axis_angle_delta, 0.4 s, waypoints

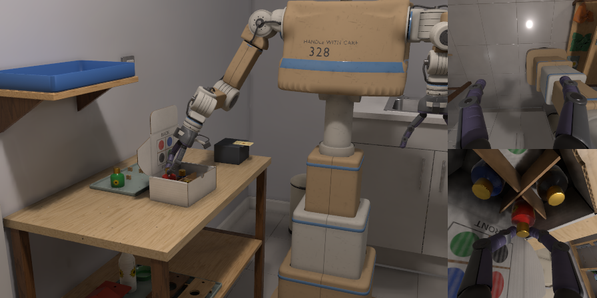R 416 -468 97, 31 -39 -87, 78 62 -1, 16, tips 0 -16 145, 0 17 146. L 278 300 217, 0 0 -100, 0 -100 0, 126, tips 0 75 146, 0 -74 147. Base. Camera 1704 235 574, -89 -36 -27, -37 93 0

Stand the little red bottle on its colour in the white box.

right position: -0.1 0.0 -3.0; rotation: 0.56 -0.47 0.68 0.4; gripper: 0.2; thumb: 0.0 1.2 -0.5; index: 0.0 -1.8 -0.7
left position: 0.0 0.0 0.0
base: 0.0 0.0 0.0
